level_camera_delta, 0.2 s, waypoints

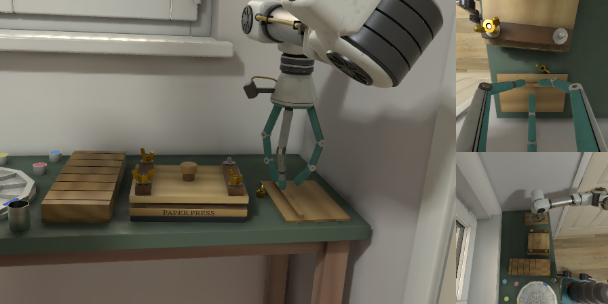R 128 335 905, 0 100 0, 33 0 94, 33, tips 0 -23 199, 20 12 200, -19 11 199. Base. Camera 380, 2 30 95, 100 -5 0

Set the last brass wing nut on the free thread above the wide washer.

R500508500500499500501t500500500i500500500m500500500 B500500500
